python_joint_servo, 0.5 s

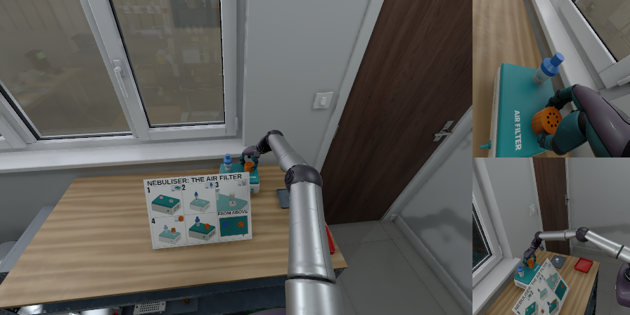R joints 15 79 25 27 9 56 -66, 798 -12 984, 0 0 -100, 66 75 0, 43, tips 16 17 125, 24 74 126, 7 75 126, -10 42 57, -22 41 51. Torso joints 798. Base. Camera 29 144 1694, 76 -9 -64, -11 -99 0
arm.servo_j([0.257, 1.386, 0.438, 0.473, 0.156, 0.983, -1.153])
arm.gripper.move(0.043)
arm.move_thumb(0.016, 0.017, 0.125)
arm.move_index(0.024, 0.074, 0.126)
arm.move_middle(0.007, 0.075, 0.126)
arm.move_ring(-0.010, 0.042, 0.057)
arm.move_little(-0.022, 0.041, 0.051)
torso.move(0.798)
base.move(0.000, 0.000, 0.000)

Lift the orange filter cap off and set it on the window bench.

arm.servo_j([0.151, 1.169, 0.148, 0.882, 0.207, 0.504, -0.550])
arm.gripper.move(0.058)
arm.move_thumb(0.015, 0.010, 0.124)
arm.move_index(0.023, 0.083, 0.125)
arm.move_middle(0.007, 0.084, 0.125)
arm.move_ring(-0.010, 0.040, 0.063)
arm.move_little(-0.021, 0.039, 0.057)
torso.move(0.799)
